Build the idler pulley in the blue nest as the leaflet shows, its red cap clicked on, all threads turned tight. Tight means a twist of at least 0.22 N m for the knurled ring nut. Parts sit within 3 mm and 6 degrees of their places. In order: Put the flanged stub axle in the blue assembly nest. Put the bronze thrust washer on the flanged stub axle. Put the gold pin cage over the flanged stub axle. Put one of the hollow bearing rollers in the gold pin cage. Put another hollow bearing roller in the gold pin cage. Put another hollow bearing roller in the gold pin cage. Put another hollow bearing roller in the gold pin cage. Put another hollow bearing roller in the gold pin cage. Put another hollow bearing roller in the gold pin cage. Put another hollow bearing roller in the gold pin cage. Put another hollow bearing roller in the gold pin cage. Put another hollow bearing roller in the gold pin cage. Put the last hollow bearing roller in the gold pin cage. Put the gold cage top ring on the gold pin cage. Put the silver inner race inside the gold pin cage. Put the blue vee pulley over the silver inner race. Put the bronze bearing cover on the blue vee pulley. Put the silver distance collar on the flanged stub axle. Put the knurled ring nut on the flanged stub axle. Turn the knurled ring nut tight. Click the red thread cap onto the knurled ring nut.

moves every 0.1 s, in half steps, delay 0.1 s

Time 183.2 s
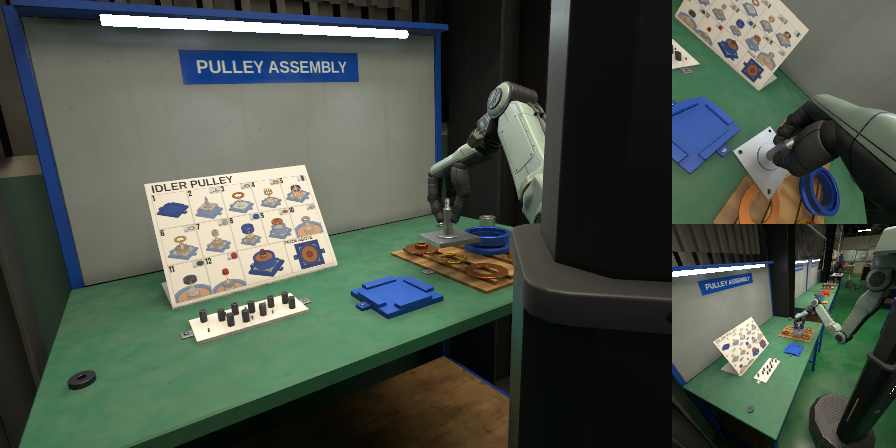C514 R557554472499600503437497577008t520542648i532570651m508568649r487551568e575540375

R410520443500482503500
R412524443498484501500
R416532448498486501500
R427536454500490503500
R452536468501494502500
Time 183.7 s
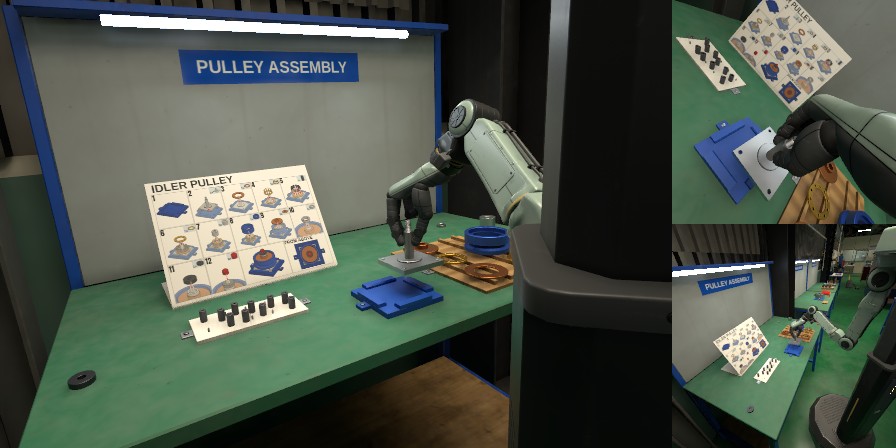C514 R532562456498600502424497565008t520542648i532570651m508568649r487551568e570542362

R475532482
R492518494
hold
R502494499
hold
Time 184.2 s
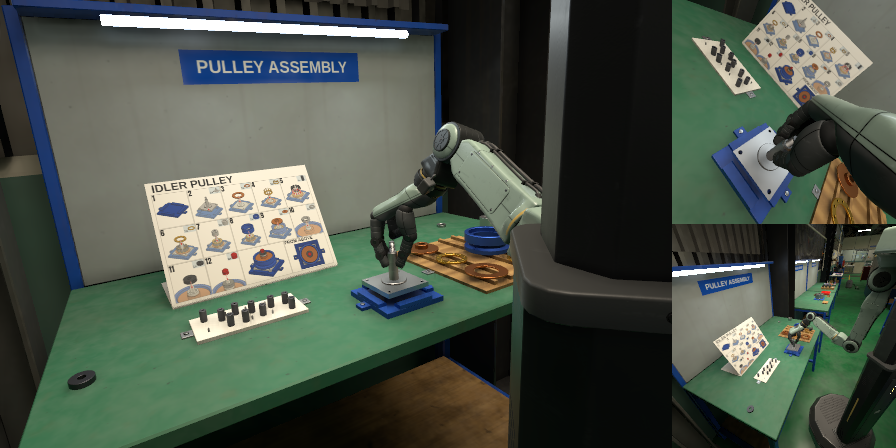C514 R525570452498600503423496563008t520542648i532570651m508568649r487551568e570543356

Ri496481492m500491496
hold
hold
hold
R502492499
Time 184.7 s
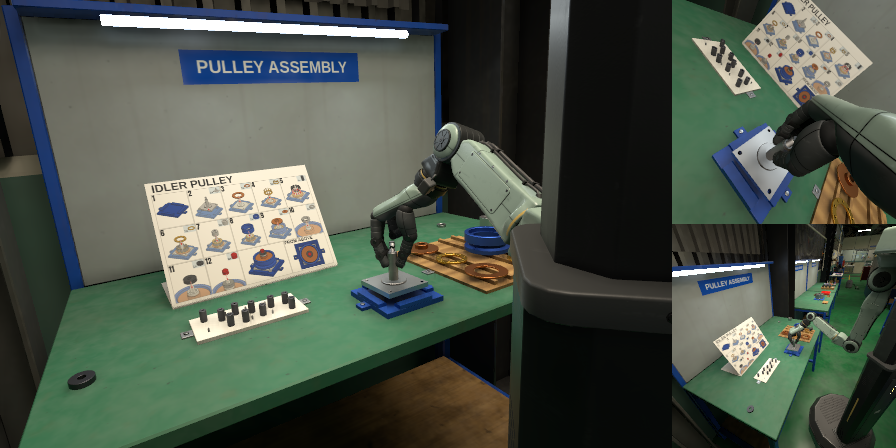C514 R525570452497600503423496563008t520542648i533570651m508568649r487551568e570543356

hold
hold
R503504500501504502500
R504514499501506502500
R503516497501504502500
R502512499
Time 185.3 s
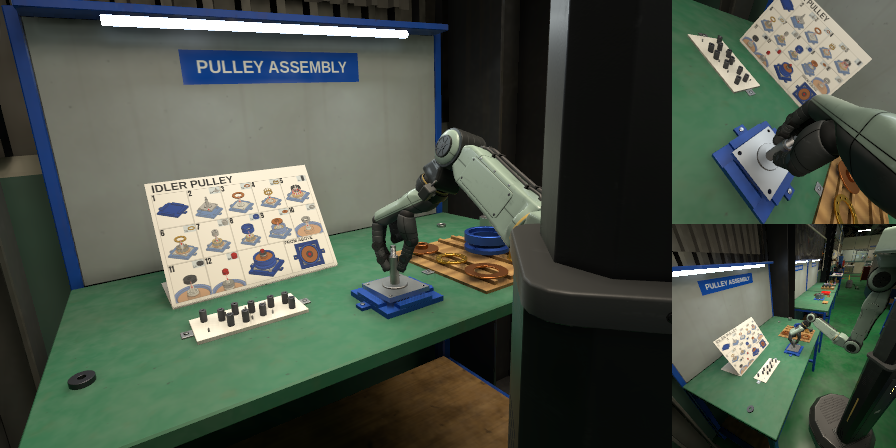C514 R526573451497600503425496565008t520542648i533570650m508568650r487551568e571543354

R500506500
hold
hold
R500502500t504520493i496485494m499493497
Rt501507498i498495498m500498499
Rt500499500i500501500m500501500
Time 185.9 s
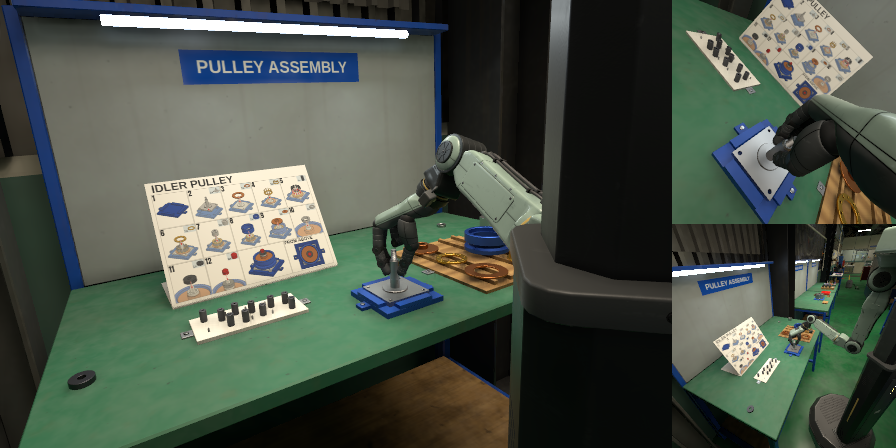C514 R526574452496600504425495566008t520541648i533569650m508568649r487551568e571543353

hold
Ri500501500m500501500
Rt500500499m500501500
Rt500498500i500503500m500504500
Rt500494500i500507499m500509500r500499503
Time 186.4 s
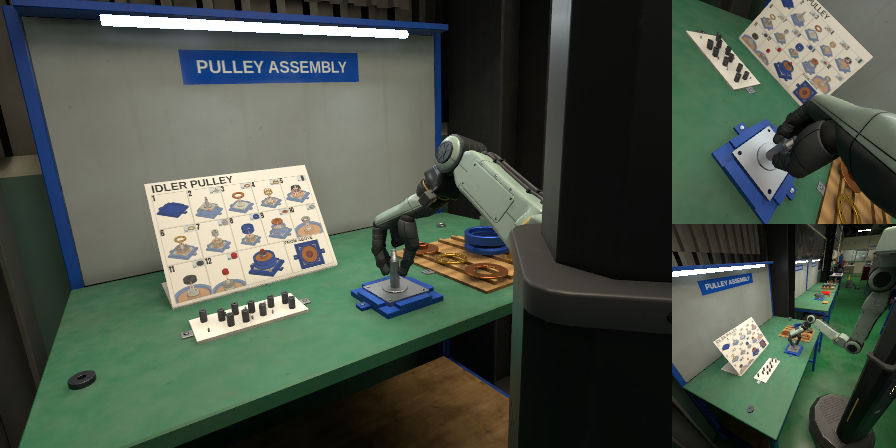C514 R526574452496600504425495566013t520539648i533572651m508570650r487551568e571543353

Rt500491500i498510499m500513500r500498507
Rt500490500i498510499m500512500r500497508
Rt500490500i498510500m500510500r500498507
Rt500489500i499510500m500509500r500499505
Rt500489500i500510500m500510500
